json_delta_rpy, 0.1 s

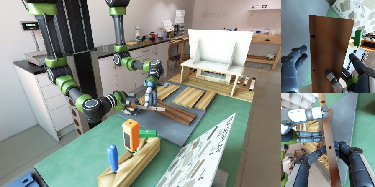R 445 -52 133, 30 78 -55, 20 -62 -76, 8, tips 0 -9 143, 12 15 146, -12 16 146. L 496 -18 136, 26 -53 -81, 24 -77 59, 109, tips 0 64 146, 12 -62 147, -12 -63 147. Base. Camera 847 -538 534, -55 70 -46, 79 61 -1

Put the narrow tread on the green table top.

{"right": {"grip": 0.00}}
